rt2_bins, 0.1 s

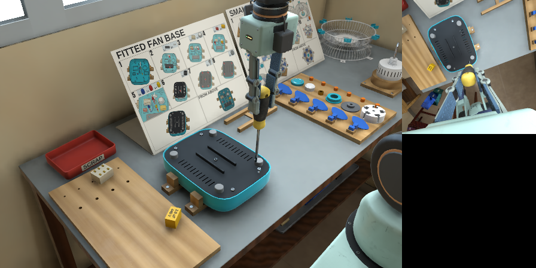R 383 -128 1037, 0 0 -100, -17 -98 0, 31. Base. Camera -25 461 1469, 57 -57 -59, -71 -70 -1

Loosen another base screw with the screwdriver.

0 139 127 128 128 128 88 215 128 128 128
